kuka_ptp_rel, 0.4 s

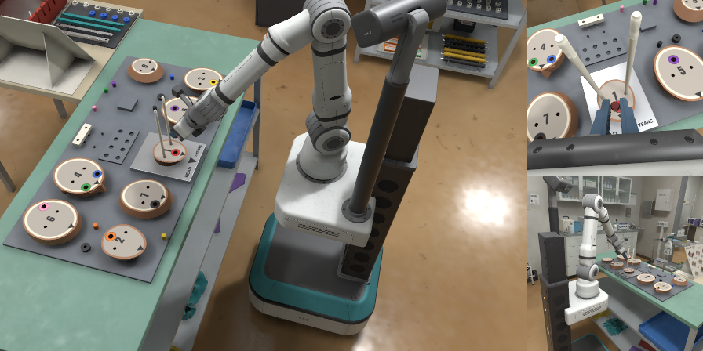R joints -27 3 134 -63 27 95, 494 120 165, 60 -15 -79, -24 -97 0, 13. Torso joints 415. Base. Camera 4 1051 1293, 14 -59 -79, -96 -26 3

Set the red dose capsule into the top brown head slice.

PTP_REL {A1 0.40, A2 9.47, A3 0.70, A4 -16.38, A5 0.39, A6 23.24}
GRIP(9.9)
